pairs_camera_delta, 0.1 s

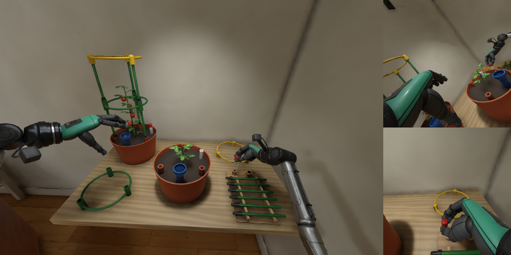R 225 150 673, -61 55 57, 35 -46 82, 12, tips 15 33 124, 24 60 125, 7 60 126, -10 40 63, -21 39 57. L -267 38 474, 41 48 77, -55 81 -21, 96, tips 15 9 124, 21 -102 125, 4 -103 125, -12 -103 122, -27 -98 105. Base. Head -4 19. Camera 574, 1 -87 -49

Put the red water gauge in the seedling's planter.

R: position x=-28 y=-31 z=-19 rotation rx=+0.0 ry=-3.2 rz=-2.4 grip=-12 thumb thumb_x=+1 thumb_y=+9 thumb_z=-2 index index_x=-1 index_y=-5 index_z=-1 middle middle_x=+0 middle_y=-5 middle_z=-2 ring ring_x=+0 ring_y=+0 ring_z=-2 little little_x=+1 little_y=+0 little_z=-2 | L: position x=+0 y=+0 z=+0 thumb thumb_x=+0 thumb_y=+0 thumb_z=+0 index index_x=+0 index_y=+0 index_z=+0 middle middle_x=+0 middle_y=+1 middle_z=+0 ring ring_x=+0 ring_y=+0 ring_z=+0 little little_x=-1 little_y=-3 little_z=-2 | base forward=+0 left=+0 turn_left=+0.0 | head pan=+0.0 tilt=+0.1
